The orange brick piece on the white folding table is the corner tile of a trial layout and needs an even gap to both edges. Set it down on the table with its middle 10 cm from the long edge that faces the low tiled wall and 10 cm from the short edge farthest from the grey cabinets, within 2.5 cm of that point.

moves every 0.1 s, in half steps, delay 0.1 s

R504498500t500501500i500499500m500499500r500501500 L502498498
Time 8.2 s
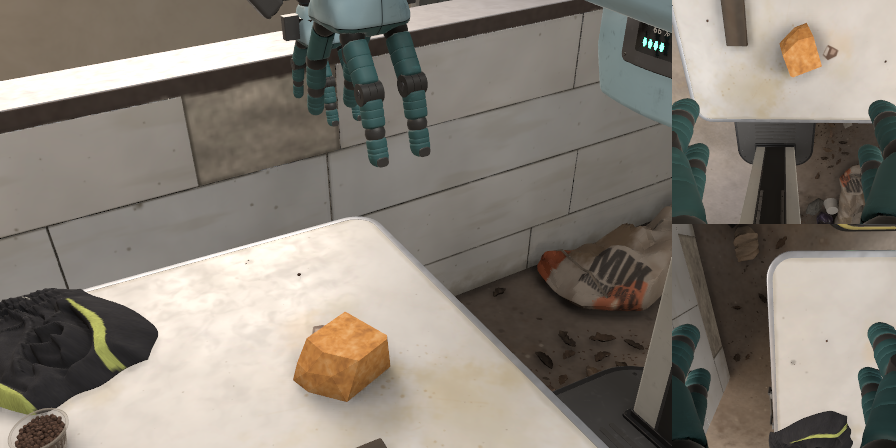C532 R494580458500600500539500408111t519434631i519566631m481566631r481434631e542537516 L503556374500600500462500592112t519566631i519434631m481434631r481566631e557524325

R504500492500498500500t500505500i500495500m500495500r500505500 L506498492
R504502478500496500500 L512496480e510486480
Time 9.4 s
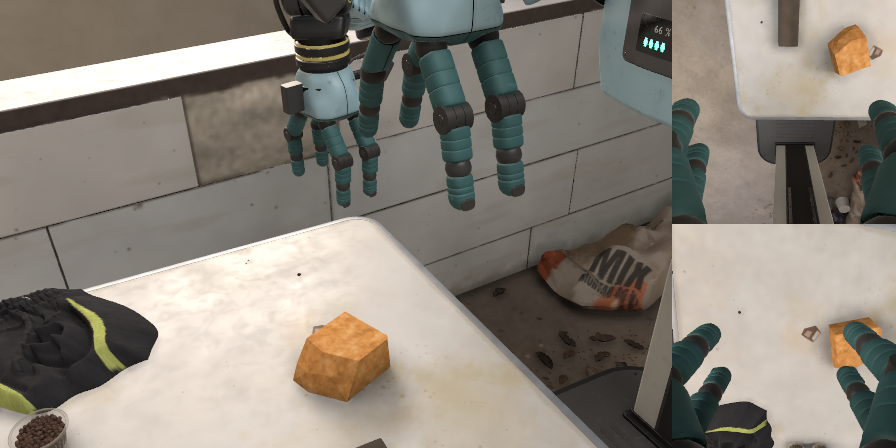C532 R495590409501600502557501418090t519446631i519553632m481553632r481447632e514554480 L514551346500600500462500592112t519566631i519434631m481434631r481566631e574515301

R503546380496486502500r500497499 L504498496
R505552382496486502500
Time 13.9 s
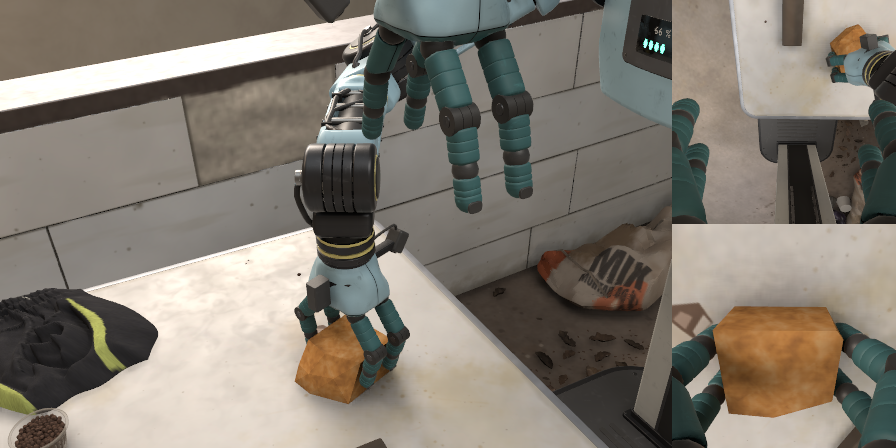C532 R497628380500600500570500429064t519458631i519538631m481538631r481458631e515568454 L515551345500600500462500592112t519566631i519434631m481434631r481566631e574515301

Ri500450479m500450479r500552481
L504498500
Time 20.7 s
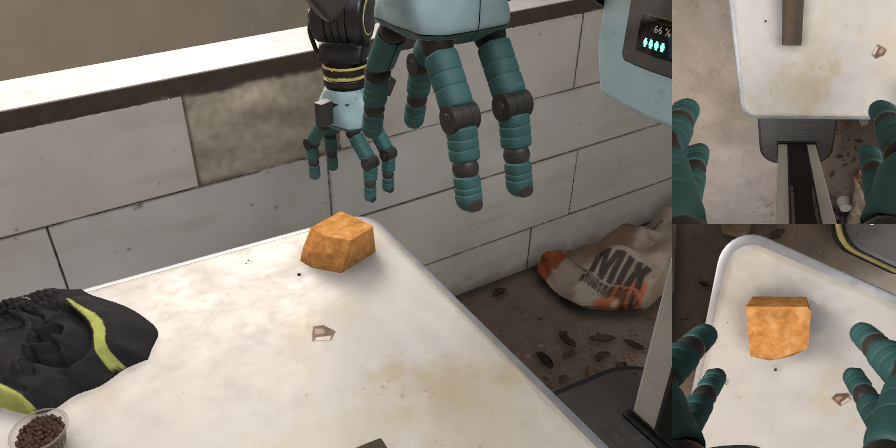C532 R502601444499600500570500429090t519447631i519553632m481554631r481447631e537541512 L515551346500600500462500592112t519566631i519434631m481434631r481566631e574515301

hold
R508494502
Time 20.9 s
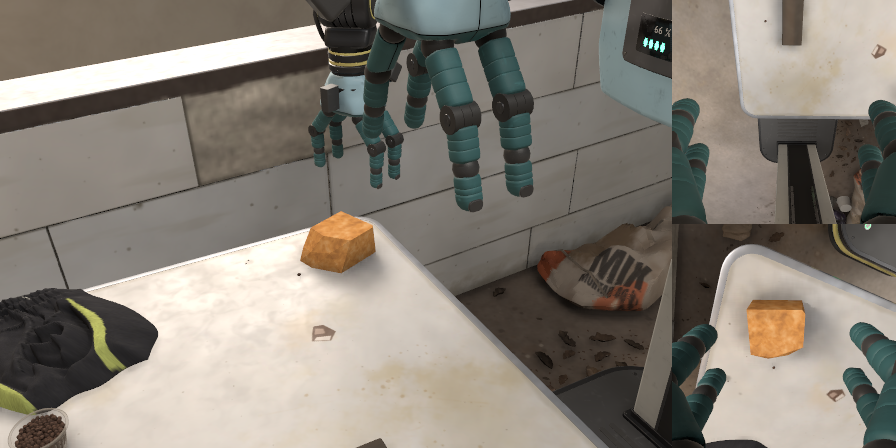C532 R503599444499600500571500429090t519447631i519553632m481554631r481447631e538540513 L515551346500600500462500592112t519566631i519434631m481434631r481566631e574515301

hold
hold
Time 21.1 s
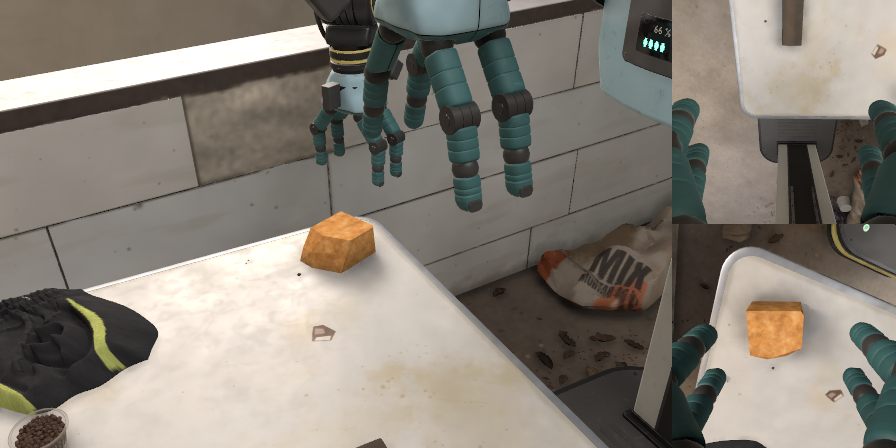C532 R503599445500600500571500429090t519447631i519553632m481554631r481447631e538540513 L515551346500600500462500592112t519566631i519434631m481434631r481566631e574515301

R502498500
hold
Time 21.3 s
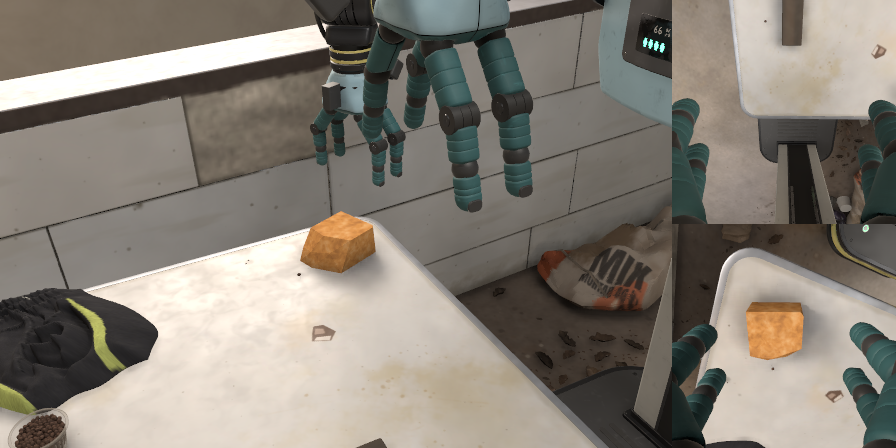C532 R503599445500600500571500429090t519447631i519553632m481554631r481447631e538540513 L515551346500600500462500592112t519566631i519434631m481434631r481566631e574515301

hold
hold
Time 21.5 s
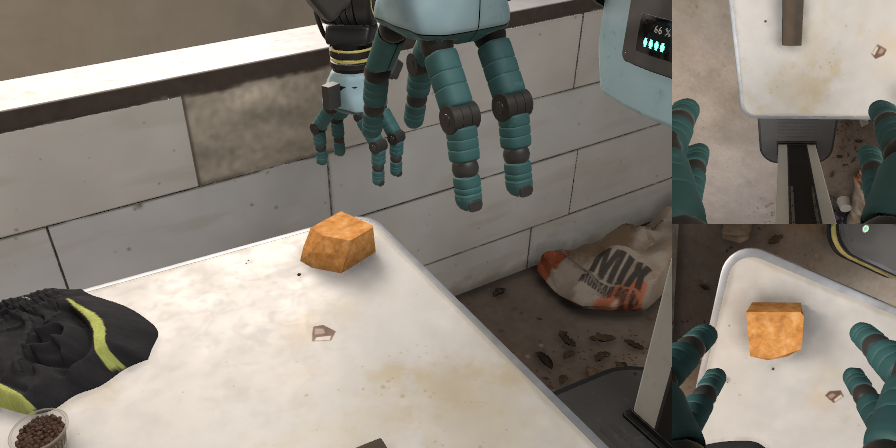C532 R503599445500600500571500429090t519447631i519553632m481554631r481447631e538540513 L515551346500600500462500592112t519566631i519434631m481434631r481566631e574515301

hold
hold
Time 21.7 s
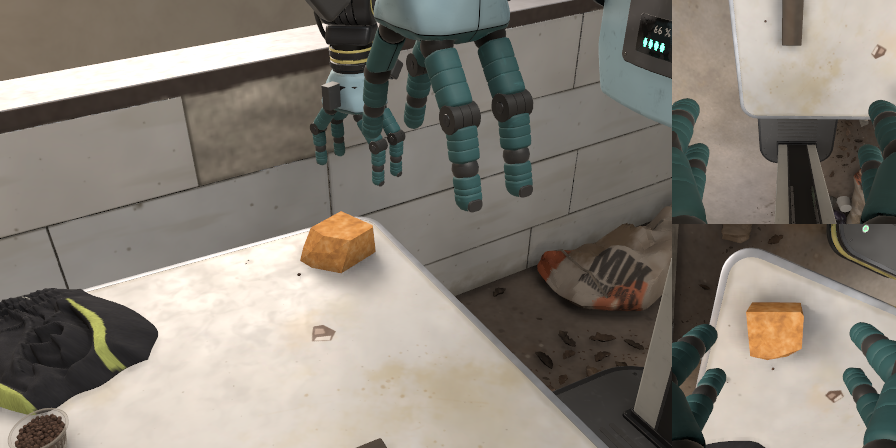C532 R503599445500600500571500429090t519447631i519553632m481554631r481447631e538540513 L515551346500600500462500592112t519566631i519434631m481434631r481566631e574515301

done
